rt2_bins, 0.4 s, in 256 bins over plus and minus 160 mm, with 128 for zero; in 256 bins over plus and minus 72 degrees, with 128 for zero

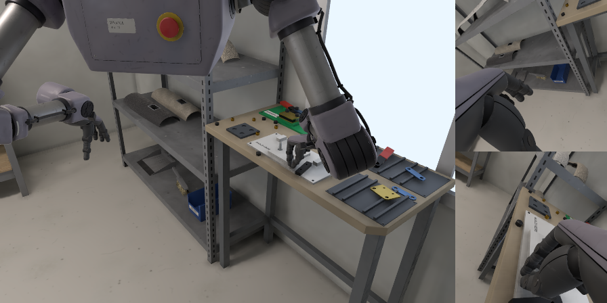R 332 -304 21, 10 14 -99, 84 52 16, 1, tips 15 37 124, 21 49 125, 5 58 126, -12 43 55, -28 40 51. L 180 300 116, 0 0 -100, -100 0 0, 96, tips 15 12 123, 26 -105 124, 5 -106 125, -16 -106 122, -40 -102 103. Base. Camera -690 -243 628, 86 13 -49, 15 -99 0

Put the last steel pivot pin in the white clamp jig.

0 128 128 128 128 128 128 217 128 121 128 129 137 128 128 134 128 128 128 130 128 127 130 128 128 128 128 128 128 0 128 128 128 128 128 128 128 128 128 128 128 128 128 128 128 128 128 128
